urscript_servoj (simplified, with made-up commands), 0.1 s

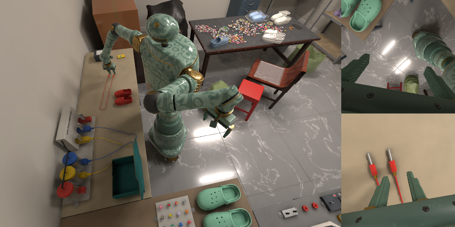R joints 13 90 -69 77 108 -44 130, 175 -665 862, -11 -10 -99, -75 66 2, 35. L joints 109 5 59 123 12 130 -3, 149 502 1306, 0 0 -100, 0 -100 0, 110. Torso joints 449. Base. Camera 550 639 1943, -38 -42 -82, -75 66 1
right: servoj([0.2323, 1.5647, -1.2020, 1.3483, 1.8865, -0.7670, 2.2695])
right: rq_move(173)
left: servoj([1.9101, 0.0802, 1.0381, 2.1472, 0.2122, 2.2740, -0.0532])
left: rq_move(0)
set_torso([0.449])
set_base([0.000, 0.000, 0.0000])

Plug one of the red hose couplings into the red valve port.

right: servoj([0.2322, 1.5470, -1.2012, 1.3196, 1.8952, -0.7680, 2.2491])
